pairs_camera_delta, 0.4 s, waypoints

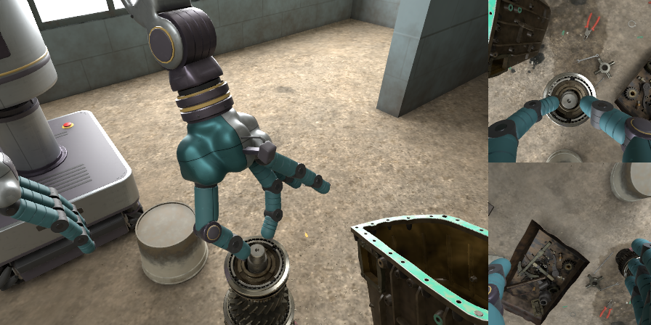R -414 176 592, 4 79 61, 82 -38 43, 202, tips 0 -119 232, 37 116 235, 0 116 235, -37 116 235. L 17 131 592, 31 89 33, -73 44 -52, 35, tips 0 33 232, 37 -164 207, 0 -31 235, -37 -164 207. Camera 1004, -4 -79 -61

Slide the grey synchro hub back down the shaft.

R: position x=+0 y=+0 z=+0 | L: position x=+0 y=+5 z=+4 grip=+55 thumb thumb_x=+0 thumb_y=+30 thumb_z=+0 index index_x=+0 index_y=+0 index_z=+0 middle middle_x=+0 middle_y=-29 middle_z=+0 ring ring_x=+0 ring_y=+0 ring_z=+0
